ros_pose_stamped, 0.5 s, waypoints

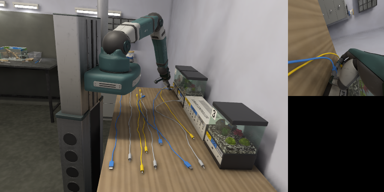R 322 629 32, 50 13 -86, -21 98 2, 5, tips 18 31 109, 18 57 110, 7 45 63. Base. Camera 278 -789 491, -10 93 -35, 99 14 8
pose: {position: {x: 0.3224, y: 0.6289, z: 0.0323}, orientation: {x: -0.098, y: 0.959, z: 0.038, w: 0.264}}
gripper: {position: 0.0049}
thumb: {thumb_x: 0.0177, thumb_y: 0.0312, thumb_z: 0.1085}
index: {index_x: 0.0181, index_y: 0.0570, index_z: 0.1099}
middle: {middle_x: 0.0067, middle_y: 0.0451, middle_z: 0.0626}
base: {forward: 0.0000, left: 0.0000, turn_left: 0.000}

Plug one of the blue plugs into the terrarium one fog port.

pose: {position: {x: 0.3260, y: 0.6296, z: 0.0338}, orientation: {x: -0.120, y: 0.949, z: 0.041, w: 0.290}}
gripper: {position: 0.0000}
thumb: {thumb_x: 0.0184, thumb_y: 0.0443, thumb_z: 0.1005}
index: {index_x: 0.0218, index_y: 0.0410, index_z: 0.1000}
middle: {middle_x: 0.0067, middle_y: 0.0451, middle_z: 0.0627}
